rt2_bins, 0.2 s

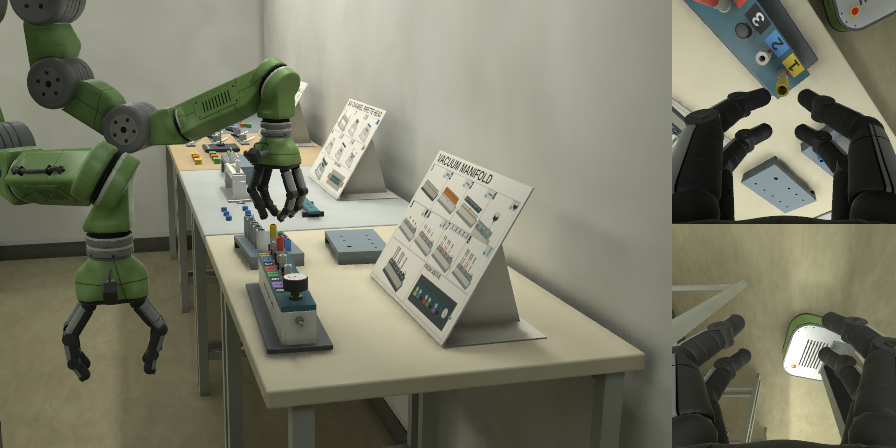R 367 -462 934, 0 0 -100, -96 -27 0, 68, tips 18 -42 146, 18 42 146, -18 42 146, -18 -42 147. L 534 115 1012, 0 0 -100, -88 47 0, 23, tips 19 19 147, 18 -20 147, -18 -19 146, -18 19 146. Base. Camera 680 -1531 1384, -2 97 -23, 100 2 0

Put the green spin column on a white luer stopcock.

0 128 128 128 128 128 128 117 128 128 128 128 128 128 128 128 128 128 128 128 128 147 134 128 128 128 208 128 128 128 128 128 128 128 128 128 128 128 128 128 128 128
